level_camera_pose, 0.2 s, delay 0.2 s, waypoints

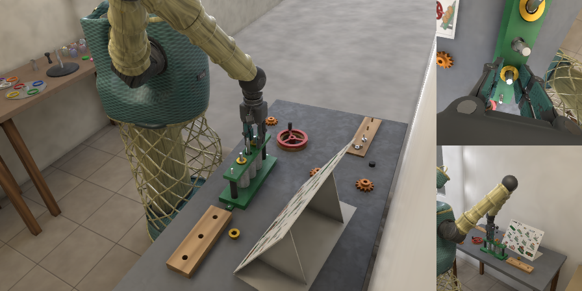R 60 708 986, 0 100 -1, -86 0 51, 31. Base. Camera 862, -6 59 81, 100 10 0
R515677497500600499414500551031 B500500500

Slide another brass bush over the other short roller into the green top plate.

R515679497500600500414500551000
